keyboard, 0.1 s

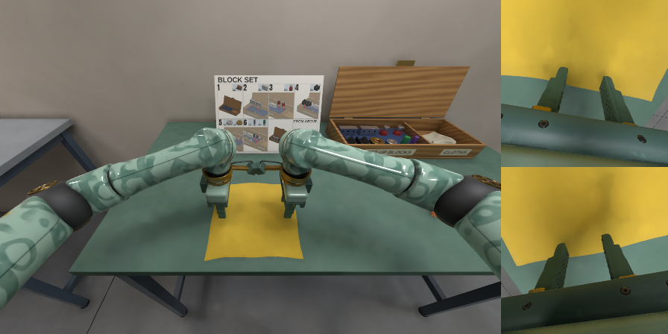R 103 435 303, -1 100 1, 0 -1 100, 44. L -78 436 302, -1 100 -1, 0 -1 -100, 43. Base. Head 0 43. Camera 1342, 0 68 73, 100 0 0

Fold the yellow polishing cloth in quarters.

R> f9 L> f9
